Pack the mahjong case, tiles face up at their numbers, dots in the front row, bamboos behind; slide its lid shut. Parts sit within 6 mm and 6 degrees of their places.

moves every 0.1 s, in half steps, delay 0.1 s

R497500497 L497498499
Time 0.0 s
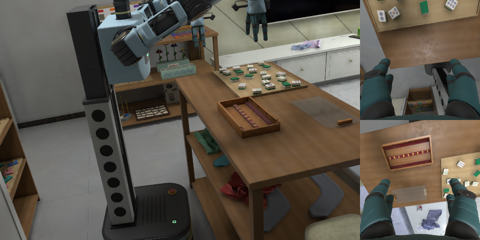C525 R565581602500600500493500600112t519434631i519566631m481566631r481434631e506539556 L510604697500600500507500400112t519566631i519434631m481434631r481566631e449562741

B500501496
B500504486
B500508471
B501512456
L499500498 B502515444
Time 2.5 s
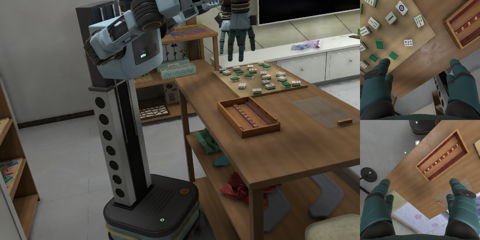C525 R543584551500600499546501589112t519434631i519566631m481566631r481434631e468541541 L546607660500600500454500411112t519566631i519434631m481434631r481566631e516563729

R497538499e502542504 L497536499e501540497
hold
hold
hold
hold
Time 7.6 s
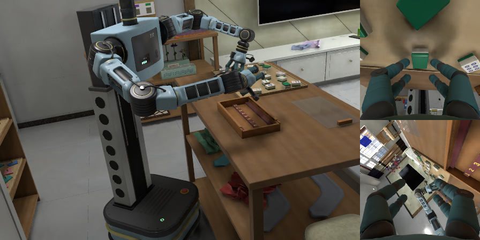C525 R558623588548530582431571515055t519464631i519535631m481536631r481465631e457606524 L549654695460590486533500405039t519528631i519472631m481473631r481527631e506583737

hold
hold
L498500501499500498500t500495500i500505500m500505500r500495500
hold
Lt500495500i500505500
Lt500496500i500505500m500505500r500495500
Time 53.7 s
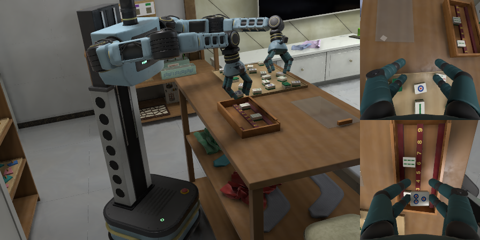C525 R544636588511598484404506472033t519475631i519524631m481525631r481474632e480569549 L600635647495584446403484484056t519536631i519464631m481464631r481536631e532588708

R483548527456506525500 L545584535522498480500
R486538519 L522560517
Rm500487497 L507534506
Rr500514497 L501514502
R494504502
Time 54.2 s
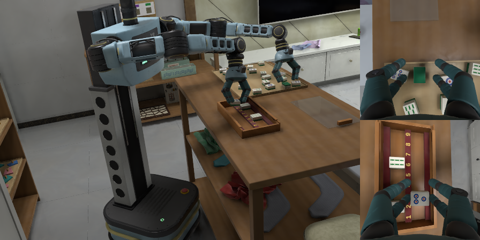C525 R542644592493589455404481478033t519475631i519524631m481525631r481474632e485576572 L610649654507590458402499482056t519536631i519464631m481464631r481536631e534591703

Rr500514496
Rr500514496 L497498499502500499500
Rm500486496
Rr500514496
hold
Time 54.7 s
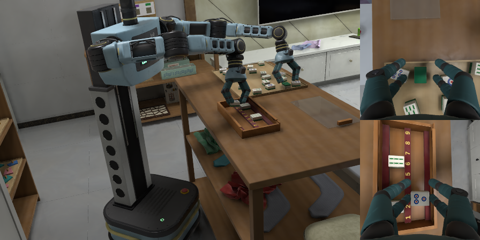C525 R541644592493589455404481478033t519475631i519524631m481526631r481474632e485576573 L611650655508591459402500482056t519536631i519464631m481464631r481536631e534592703

Rr500515495
hold
Rm500485496
hold
R494508496501498502500
R493520494m500485495r500515495 L496498500
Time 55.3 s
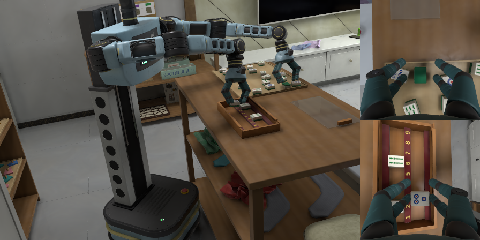C525 R541644592493589455404481478033t519475631i519524631m481526631r481475631e485576573 L611650655508591459402500482056t519536631i519464631m481464631r481536631e534591703

R495532493
R496536495m500484495r500516495
R497532497
R497526499
R497518499501500497500
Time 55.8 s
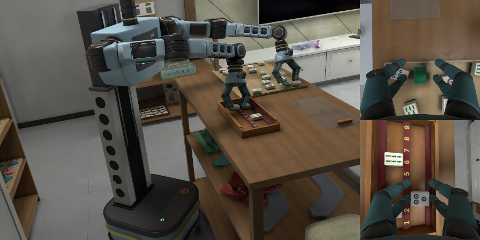C525 R541650592492589455405480477033t519475631i519524631m481525631r481475631e485579573 L610650655508591459402500482056t519536631i519464631m481464631r481536631e534591703

R497512499501500493500
R497508499502500488500m500484495r500517495
R495506498503500486500m500483495
hold
hold
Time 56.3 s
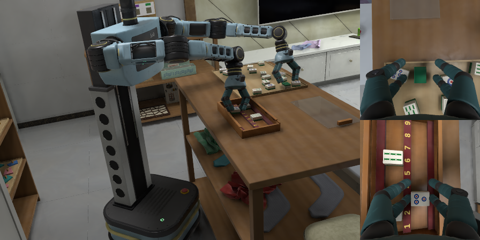C525 R541652592496589455404485477033t519475631i519524631m481526631r481475631e485580571 L610650655508591459402500482056t519536631i519464631m481464631r481536631e534591703

R497502499501500497500
R497502499r500517496
Rm500482495
L497498499
Rt500495500i500505500m500487496r500512497 Lt500495500i500505500m500505500r500495500
Rt500487500i500514500m500497498r500502499 L497502499500498500500t500498500i500502500m500502500r500498500
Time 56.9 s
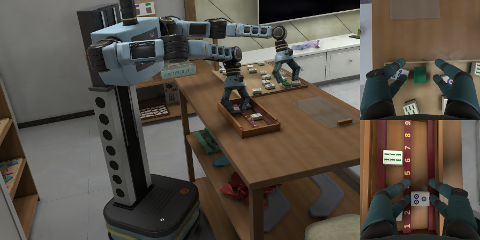C525 R541653592499590456403488477033t519475631i519524631m481526631r481475631e485579569 L610650655508591459402500482056t519536631i519464631m481464631r481536631e534592703

R496500500m500499498r500500499 L496506500t500495499i500507499m500507499r500493499e499500498
Rm500501498r500497499 L496514500497496499500t500495500i500505500m500505500r500495500
R497498499m500502499r500495500 L496520502t500495500i500505500
R500488500m500504500r500494500 L496522502t500495500i500505500m500504501r500496501
R502476499m500506501r500493501 L496524500501500502500t500496500i500504500m500504501r500496501
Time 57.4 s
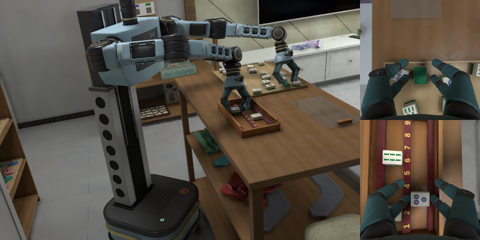C525 R541653592499590456404488477058t519462631i519536631m481528630r481472630e485579569 L611651655509590458402501480043t519530631i519471631m481470630r481529630e534592703

R503458501m500508502r500492501 L496524500
R503444501m500508501 Lt500498500
R502450499 Lr500499500
R502468499
Lt500498500i500503500m500502501r500496499
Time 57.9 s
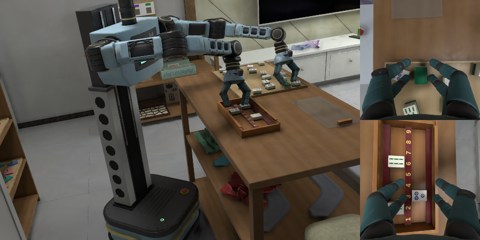C525 R541645592499590456403488477060t519462631i519538631m481536631r481463631e485575569 L611651655511591459402503480035t519526631i519474631m481471630r481526631e534592703

Rr500499500 Lt500495499i500509498m500507500r500491498
Lt500491498i500513497m500513499r500486496
Lt500502500i500498500m500504502r500502500
Lm500502503
Lm500496503r500512503
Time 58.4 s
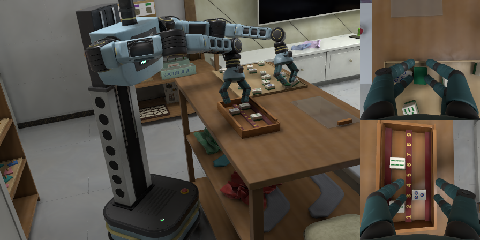C525 R541644592499590456404488477060t519462631i519538631m481537631r481463631e485574569 L610652655510591459402502480020t519519630i519483629m481479629r481515628e534592703

Lm500497501r500513504
R500500500 Lr500514504
R502500499 Lr500513505
Lr500503502
Lr500497500
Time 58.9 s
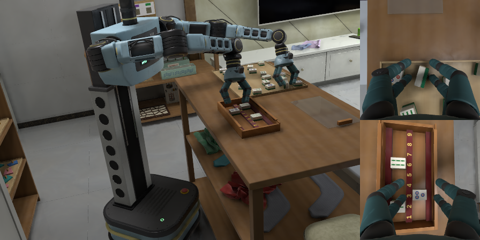C525 R542644592499590456404487477060t519462631i519538631m481537631r481463631e485574569 L610654655508591459402500480034t519525631i519475631m481475631r481529631e534593702

hold
Lr500496499
hold
R497488497502500499500t500502500i500497500m500497500r500503500 L497490499
R498464494507502495500t500506499i500491499m500491499r500509499 L496472500
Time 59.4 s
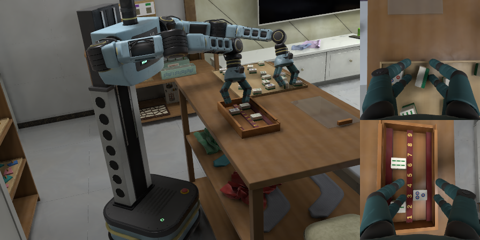C525 R542644592499590456404488477060t519462631i519538631m481537631r481463631e485574569 L610654655508591458402500480034t519526631i519475631m481475631r481526631e534593702

R496446486522506484500t500502500i500497500m500497500r500503500 L496452500
R496440476548516469500i500500501m500501500r500499500 L496436500
R494446466575526457500t500498500i500503501 L496426500
R495454459597532452500 L497418497e503468503
R496462456610536453500i500501500 L497420499e504468500
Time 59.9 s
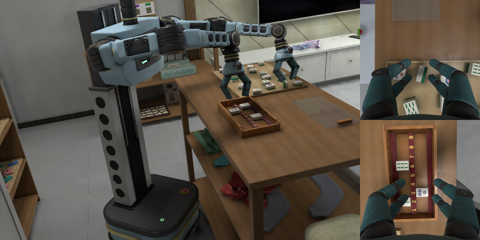C525 R542636589508596473402503482054t519465631i519535631m481535631r481465631e481568554 L610646655508591458402500480034t519526631i519475631m481475631r481526631e534590704

R500472454619536458500 L496428500
R502482454622536465500 L496444502
R506490454625534473500 L496464502
R513494455628528480500
R523496462630524488500
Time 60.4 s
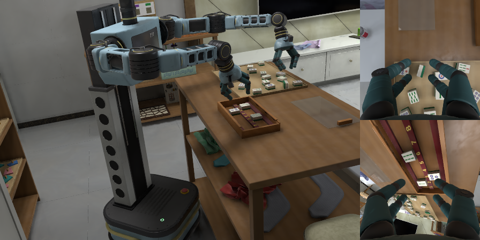C525 R543631584535585540406530519056t519464631i519536631m481536631r481464631e459579520 L610634655508591458402500480034t519526631i519475631m481475631r481526631e534585705

R535492476627518491500
R546488500620512496500
R549484527600506499500
R549480549567504500500
R540480553
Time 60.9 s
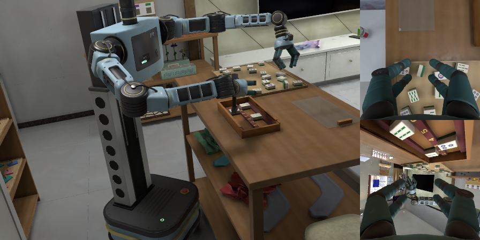C525 R550628583544531584410507544056t519464631i519536631m481536631r481464631e450605520 L610633655508591459402500480034t519526631i519475631m481475631r481526631e534585705

R524484540
hold
R501496508
hold
hold
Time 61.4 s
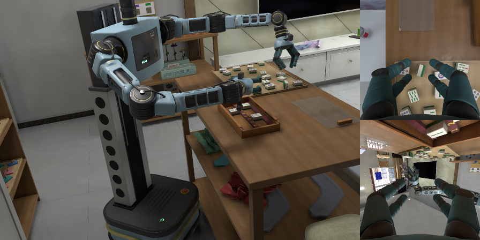C525 R555625590545518588411500546056t519464631i519536631m481536631r481464631e455610526 L610633655508591458402500480034t519526631i519475631m481475631r481526631e534585705

L497498499
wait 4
R496498500
hold
R495498498
hold
hold
hold
L498506496504482505500t500505501i500494501m500495500r500505500
L501514493509460511500t500509501i500491501m500491500r500508500
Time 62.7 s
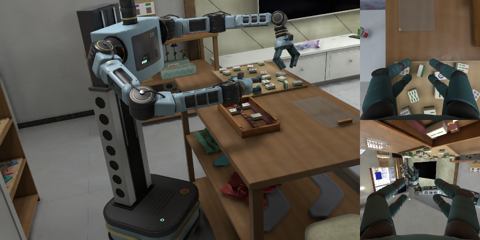C525 R555625590545518588411500546056t519464631i519536631m481536631r481464631e455610525 L610633655508591458402500480034t519526631i519475631m481475631r481526631e534585705

L505524491514432518500t500508500r500508500
L508528492518410523500i500495500
L509532496521392524500
L509534501522382521500e511492465
L507534506522378515500
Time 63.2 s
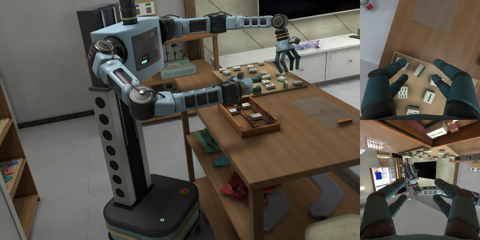C525 R555625590545518588411500546056t519464631i519536631m481536631r481464631e455610525 L612637654512595471419493442051t519534631i519467631m481466631r481533631e535585702

L505532507518382507500
L503528507516398502500
L501524506513418499500
L498516505508446499500
hold
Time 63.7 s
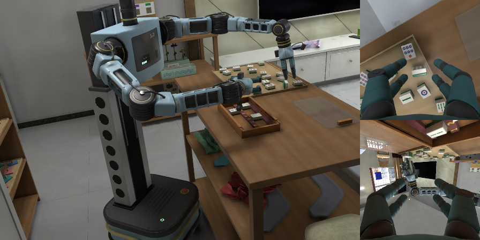C525 R555625590545518588411500546056t519464631i519536631m481536631r481464631e455610525 L614644656518598495479499402051t519534631i519466631m481466631r481534631e537584697

hold
hold
hold
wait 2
L499508503500496500500
L499518503500492500500
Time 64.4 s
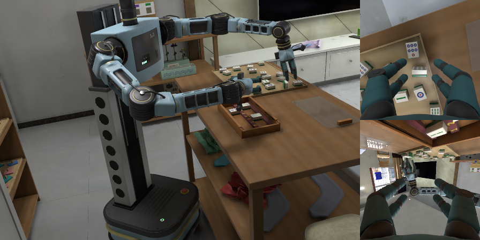C525 R555625590545518588411500546056t519464631i519536631m481536631r481464631e455610525 L613645656519598499491501400051t519534631i519466631m481466631r481534631e537585696

L499528503500490500500
L498532501500494500500
L496532502
L496528502
L496518500
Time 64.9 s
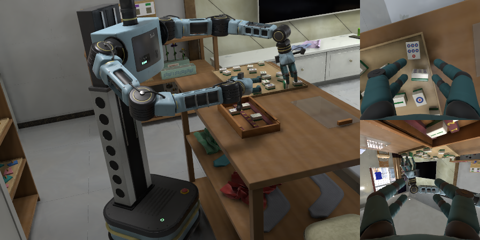C525 R555625590545518588411500546056t519464631i519536631m481536631r481464631e455610525 L614650657519598500496501400051t519534631i519466631m481466631r481534631e537587695

hold
hold
L497500499
hold
hold
Lt500495500i500505500m500505500r500495500
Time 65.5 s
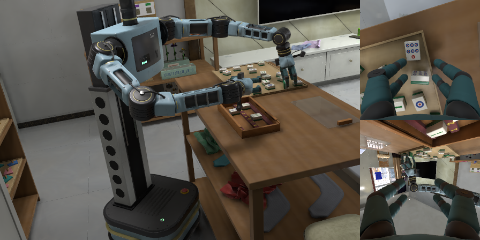C525 R555625590545518588411500546056t519464631i519536631m481536631r481464631e455610525 L614653657519598500496501400051t519534631i519466631m481466631r481534631e537588695

L496500500
L496498500t500495500i500505500m500505500r500495500
Lt500495500i500505500m500505500r500495500
Lt500495500i500505500m500505500r500495500
Li500506499m500506499r500494499
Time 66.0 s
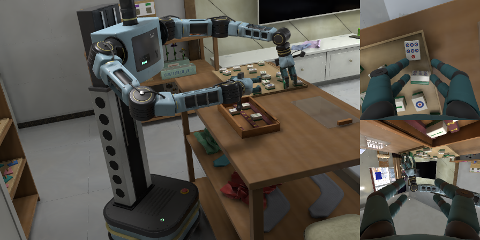C525 R555625590545518588411500546056t519464631i519536631m481536631r481464631e455610525 L614653657519598500496501400039t519528631i519472631m481472631r481528631e537588695

Li500502500m500503500r500497500
L498496501t500498500i500505499m500506499r500495499
L498488501t500499500i500499500m500502500r500498500
L497476499i500499500m500503500r500497500
L497462499t500501500
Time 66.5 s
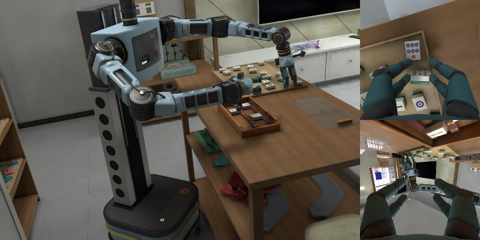C525 R555625590545518588411500546056t519464631i519536631m481536631r481464631e455610525 L614652657519598500496501400031t519524631i519476631m481473632r481527631e537588695

L496450500i500499500m500503499r500496499
L496444500m500504499
L496444500r500496499
L497458499r500496499
L498474501m500505499r500495499
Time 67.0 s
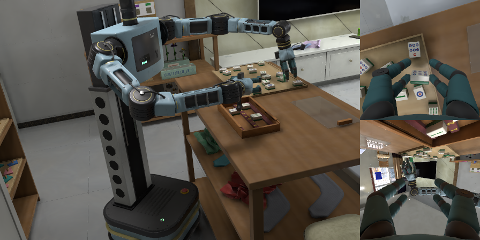C525 R555625590545518588411500546056t519464631i519536631m481536631r481464631e455610525 L614644657519598500496501400034t519525631i519475631m481473632r481526631e537585696

hold
hold
Lm500506498
Lr500494498
R495498498 L494496501
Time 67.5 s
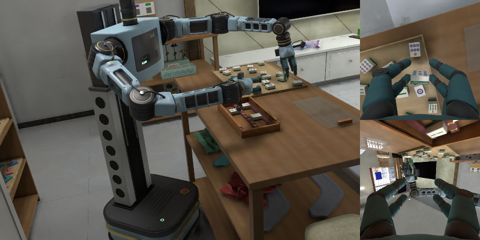C525 R555625590545518588411500546056t519464631i519536631m481536631r481464631e455610525 L614642657519598500496501400034t519525631i519475631m481474631r481526631e537584696

R485492489 L482484510e496490517
R470486476 L464472522497500499500m500507499e484482550
R450482458493500503500 L436466543493508488500r500493499
R430482443485500506500 L409468561489516474500
R415484428474500511500 L385478577483528455500
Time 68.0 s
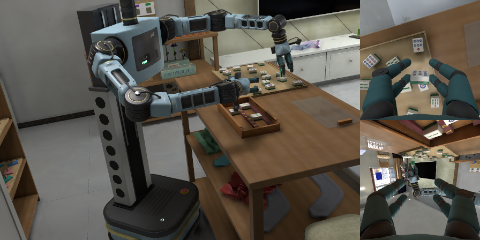C525 R550623586545519587411500546056t519464631i519536631m481536631r481464631e451609522 L609638661522598498494499400034t519525631i519475631m481474631r481526631e535582703

R402486418468500516500 L371486581479538440500m500508499
R396486410460498519500 L363496582477544427500r500492499
R393486407456498523500 L364508578480546422500m500508498
R395486406452498525500 L370530568484540426500e299476599
R395486406448498526500 L385552556486534436500m500508498r500491498e332488561
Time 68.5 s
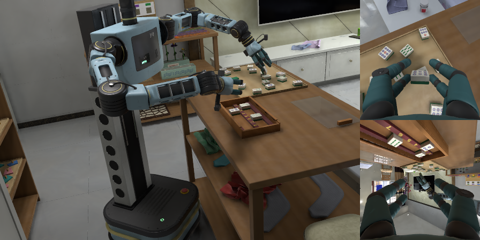C525 R532621570542543580411501546056t519464631i519536631m481536631r481464631e436598510 L587637677558579478469496405034t519525631i519475631m481474631r481526632e505580738

R397488407446498527500e429430476 L413566535491526458500m500508498
R398486409445498528500e436434484 L442570516
R399486411443500529500 L467556505
R399486411443500529500 L484538503499504498500m500509498r500490497
R399486411443500529500 L488522503
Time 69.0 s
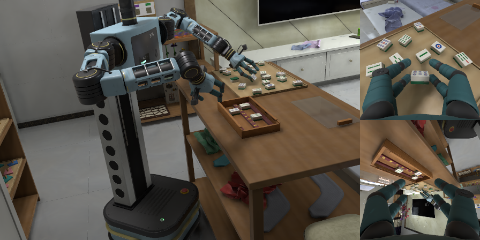C525 R512620553531574559411501545056t519464631i519536631m481536631r481464631e421585505 L575648682570562466456500410034t519525631i519475631m481474631r481526632e483580746

R397486411444498531500 L489512505
R398486413445498530500 L487508506
R398486415447498529500 L487506506r500490498
R398486415448500526500 L487506506
R401486416452500525500 L487508506m500510497r500489497
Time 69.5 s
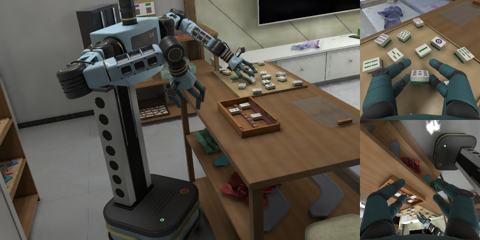C525 R493618536516594529411501545056t519464631i519536631m481536631r481464631e411579505 L573651683570562465456500410034t519525631i519475631m481474631r481526631e482581746

R405488421457500523500 L487510506
R415490428463498520500 L489512505
R429492441472498516500 L491512504
R444494455480500513500 L493512503m500511498
R463496470486500508500 Lr500489498
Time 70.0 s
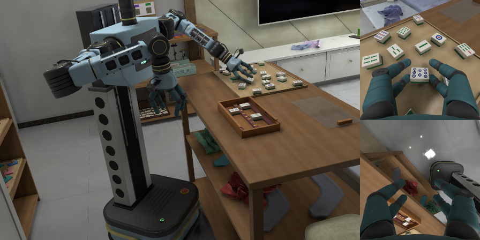C525 R476616521503600505410501544056t519464631i519536631m481536631r481464631e402578506 L570652684570562465456500410034t519525631i519475631m481474631r481525631e481582746

L496504502
Lm500512497
hold
hold
Lm500513497
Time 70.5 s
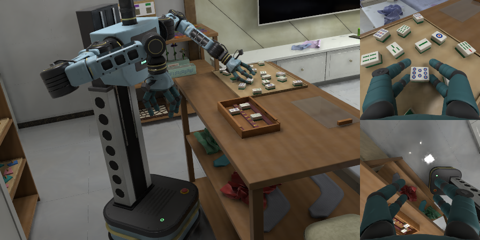C525 R473616518501600500410501544056t519464631i519536631m481536631r481464631e399578507 L570653684570562465456500410034t519525631i519475631m481474631r481525631e480582746

Lr500488497
hold
L499500503
R499500503 Lm500513497
hold
L501500502
Lm500514497
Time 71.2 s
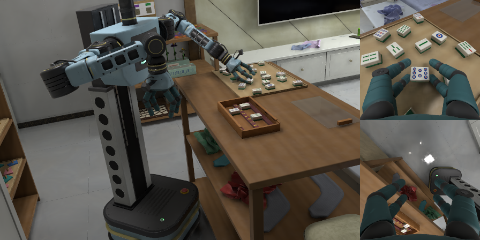C525 R473616518501600500410501544056t519464631i519536631m481536631r481464631e399578507 L570653684570562465456500410034t519525631i519475631m481474631r481526631e480582746

Lr500487497
hold
L498500501
Lt500511500i500489500m500502498r500499499
Lm500500498r500501499
Lm500498498r500503499
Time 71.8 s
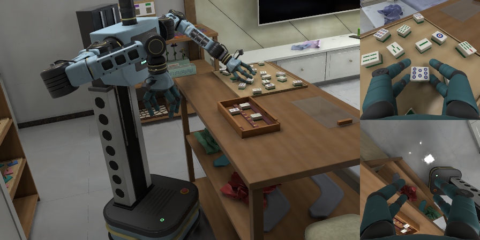C525 R473616518501600500410501544056t519464631i519536631m481536631r481464631e399578507 L570653685570562465456500410037t519527631i519474631m481474631r481526631e480582746

Lm500497499r500504499
Lm500495500r500505499
Lm500493501r500506500
Lm500493501r500506501
hold
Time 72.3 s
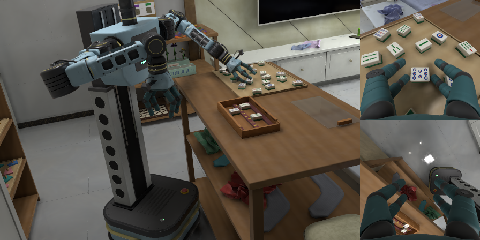C525 R473616518501600500410500544056t519464631i519536631m481536631r481464631e399578507 L570654685570562465456500410055t519536631i519465631m481469630r481532630e480582746

hold
hold
L498494501
L498486501
L500470500
L501450497
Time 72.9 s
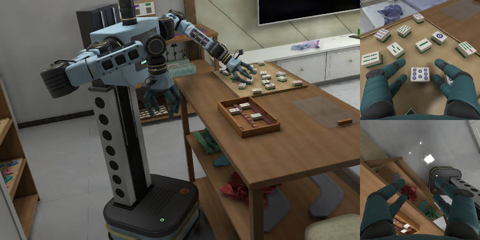C525 R473616519501600500410500544056t519464631i519536631m481536631r481464631e399578507 L570653685570562465456500410055t519536631i519464631m481465631r481536631e480582746

L510430487506508504500
L526414469518522512500
L545414444528542521500e582438478
L563430414536558528500e617486468
L573454391536572533500
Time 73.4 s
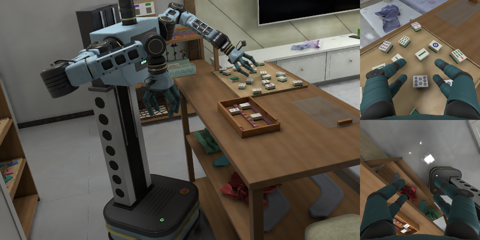C525 R473616519501600500410501544056t519464631i519536631m481536631r481464631e399578507 L574641682565568465449505414055t519536631i519464631m481465631r481536631e484572745

L578478377532582534500
L573506380528586534500
L565536392522580530500
L548560414517568525500
L529572442512546517500
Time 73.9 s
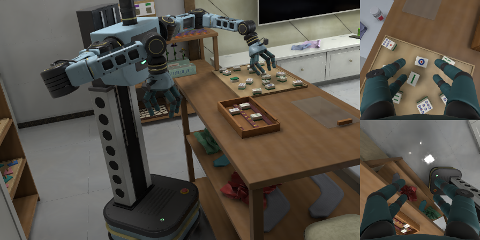C525 R473616519501600500410501544056t519464631i519536631m481536631r481464631e399578507 L588639662528587460413505450055t519536631i519464631m481465631r481536631e513584732

L514564468506528508500
L505544487
hold
hold
hold
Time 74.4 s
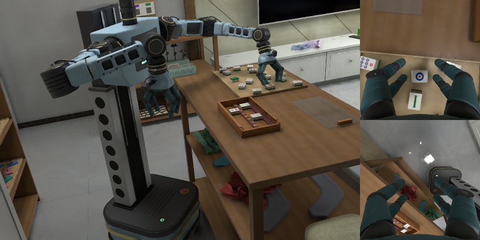C525 R473616519501600500410501544056t519464631i519536631m481536631r481464631e399578507 L592649654513590459405500470055t519536631i519464631m481465631r481536631e523592721

L498500501
hold
hold
L498508501t500498500i500503500m500503500r500497500
L500518500t500495499i500508499m500508499r500492499
L500524500t500498500i500503500m500503500r500497500
